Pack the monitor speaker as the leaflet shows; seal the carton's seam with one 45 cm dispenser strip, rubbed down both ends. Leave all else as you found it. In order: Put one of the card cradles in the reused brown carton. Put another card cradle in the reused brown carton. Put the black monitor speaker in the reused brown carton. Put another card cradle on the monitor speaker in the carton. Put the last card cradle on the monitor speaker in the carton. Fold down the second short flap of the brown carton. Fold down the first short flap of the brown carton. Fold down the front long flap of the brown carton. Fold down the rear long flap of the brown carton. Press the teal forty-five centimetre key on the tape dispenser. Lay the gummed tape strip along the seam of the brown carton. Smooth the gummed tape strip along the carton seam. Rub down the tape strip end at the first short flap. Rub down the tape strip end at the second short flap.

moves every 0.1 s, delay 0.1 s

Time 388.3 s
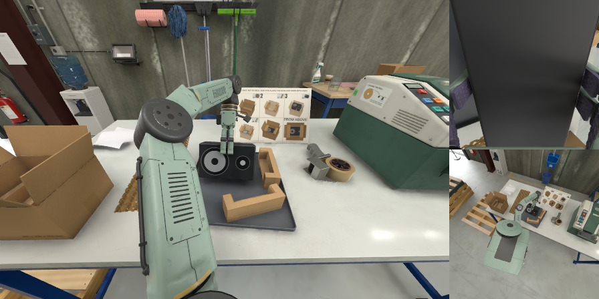C535 R506585372496588452493452413100e473535319 E488535

hold
hold
hold
R500497501504499498500e490499496
R500490502509498496500e480497490
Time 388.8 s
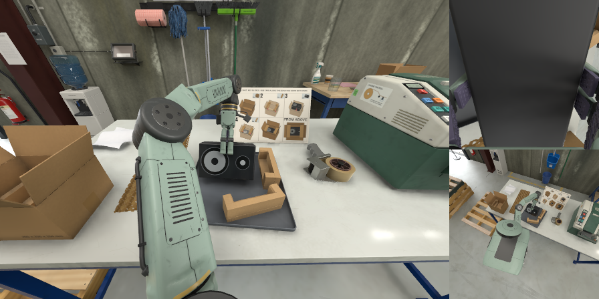C535 R506585372496588452493452413100e472535319 E488535

R500480502514497492500e471495484
R500470500515497491500e470495481
R500467500514495492500e473496482
R499464502513493494500e479496483
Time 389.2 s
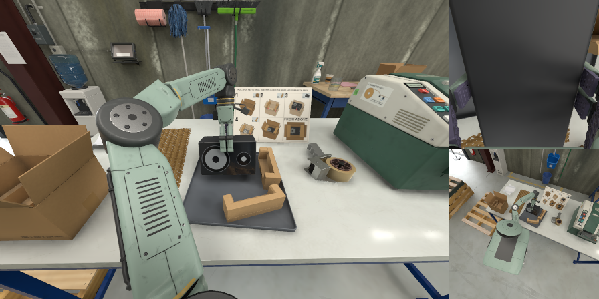C535 R506579372506596471493472404100e462533312 E488535

R497468503510489496500e483498485
R495472503508485499500e488498489
R494479503505481501500e492498492
R493481504504479503500e496498494
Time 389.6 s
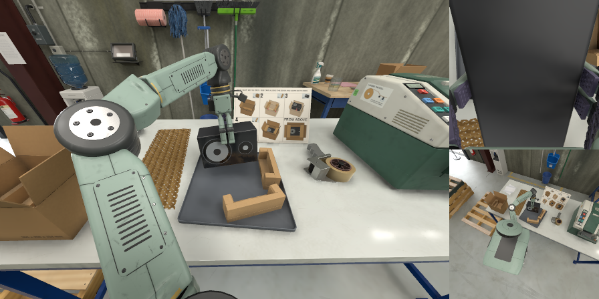C535 R505569374513598488510486401100e454532306 E488535

R492481505503478503500e498499496
R491481505503477502500e498498496
R491481504503477501500e497498496
R492482504503478502500e498499496
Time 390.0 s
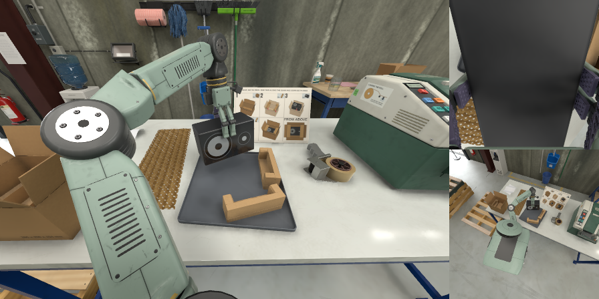C535 R502563376512599497542492410100e452531304 E488535

R492481504503478501500e499498497
R492481504503478501500e499498496
R491481504504477500500e498498496
R492481504504477500500e498499496
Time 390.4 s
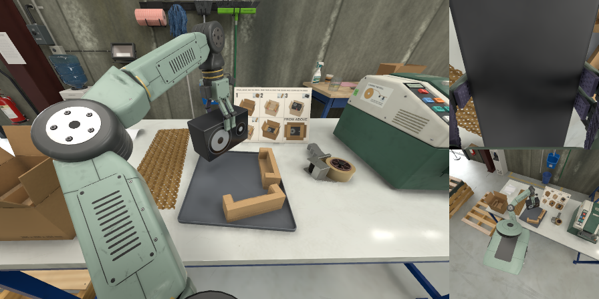C535 R498557378509599504570497428100e451531302 E488535

R492481504504478499500e498499496
R492481504504478499500e499498496
R492481504505478498500e498498496
R492481504505478498500e498498495
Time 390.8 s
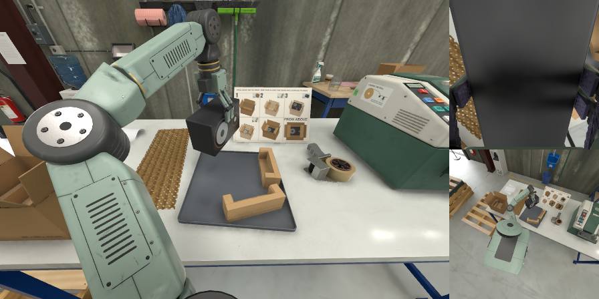C535 R495552380507599513589499455100e450530301 E488535

R492481504505478497500e498498496
R492481503504478497500e499499497
R492481503505478497500e498499497
R491481504505478496500e499498496
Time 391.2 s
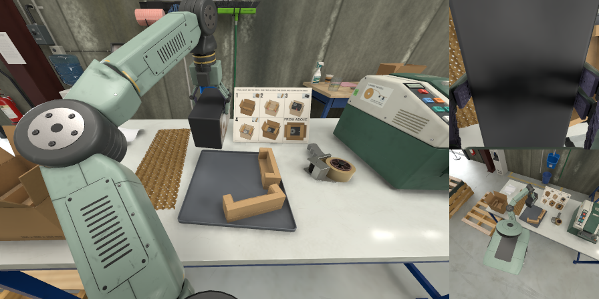C535 R491546382506598521599497486100e449530300 E488535

R492480504506478495500e498498496
R492481503505478495500e499498496
R492480503506478495500e499498496
R492481504506478495500e500498496
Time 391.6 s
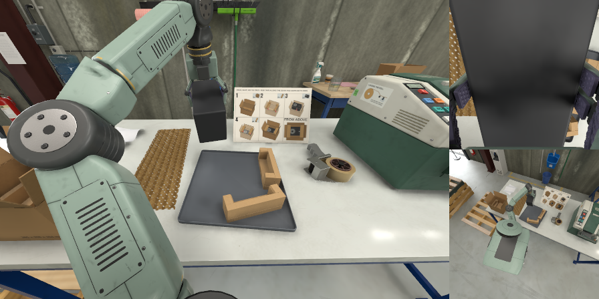C535 R488541384504596529598491518100e449530299 E488535

R492480504506479494500e499499496
R492481504506479493500e499498496
R492481503506479493500e498500496
R492481503507479493500
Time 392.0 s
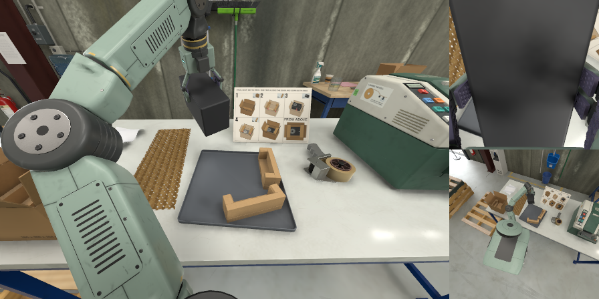C535 R485535387502593537586480547100e448529298 E488535

R492481503507480492500
R492480503507480492500e498500496
R492480503507480491500
R493481504507480491500
